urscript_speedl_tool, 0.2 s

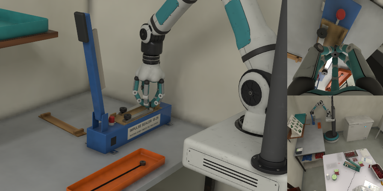R 46 589 1599, 0 100 0, 37 0 -93, 19, tips 0 -17 145, 17 -6 145, 10 14 145, -11 14 146, -16 -6 145. Base. Camera 1498, 2 33 94, 100 -5 0

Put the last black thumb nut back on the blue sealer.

speedl(in_tool([-0.003, 0.001, 0.029, 0.00, 0.00, 0.00]), a=5)
rq_move(248)
set_thumb([0.000, 0.000, 0.000])
set_index([0.000, 0.000, 0.000])
set_middle([0.000, 0.000, 0.000])
set_ring([0.000, 0.000, 0.000])
set_little([0.000, 0.000, 0.000])
set_base([0.000, 0.000, 0.00])
